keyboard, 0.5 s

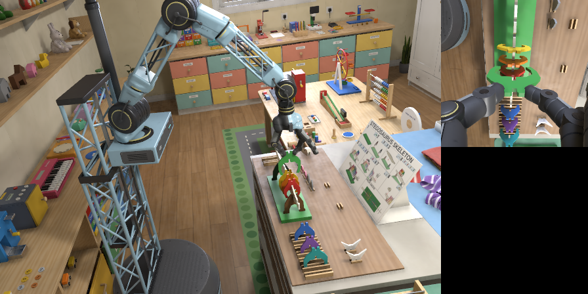R 187 770 1293, 2 100 0, 100 -2 7, 23, tips 0 -25 175, 30 105 172, 0 22 178, -30 100 174. Camera 1071, -6 48 87, 99 12 0

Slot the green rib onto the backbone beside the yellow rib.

> a4 f55 w57 x15
